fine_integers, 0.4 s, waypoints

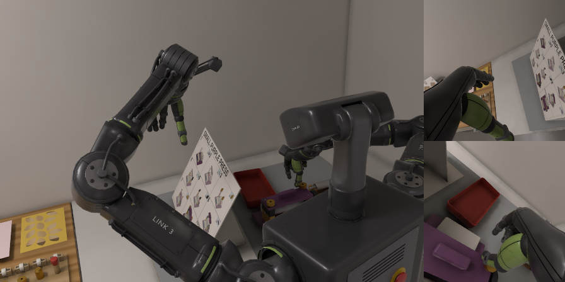R 482 -319 144, 0 1 -100, 97 -24 0, 21, tips 18 23 124, 15 74 125, 6 44 74, -10 40 66, -21 39 60. L 456 118 469, 0 0 -100, -100 0 0, 96, tips 15 12 123, 21 -106 124, 4 -106 125, -13 -107 122, -28 -104 102. Base. Camera -400 550 912, 75 -48 -45, -57 -82 -8
48164,-31855,14353,-24727,-19296,-125,2107,1835,2281,12408,1508,7405,12522,639,4370,7421,-1016,3971,6611,-2113,3875,5954,45565,11814,46936,22202,-22203,-35,9600,1505,1199,12309,2109,-10564,12424,399,-10618,12530,-1253,-10691,12154,-2812,-10437,10222,0,0,0

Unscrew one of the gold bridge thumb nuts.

46360,-32781,14416,-24738,-19286,-120,2724,1505,1657,12426,1463,7444,12531,664,4335,7385,-992,3993,6660,-2079,3874,5931,45530,11777,46956,22203,-22207,-43,9600,1505,1199,12308,2108,-10564,12424,399,-10618,12530,-1253,-10691,12154,-2813,-10437,10222,4,-8,-1
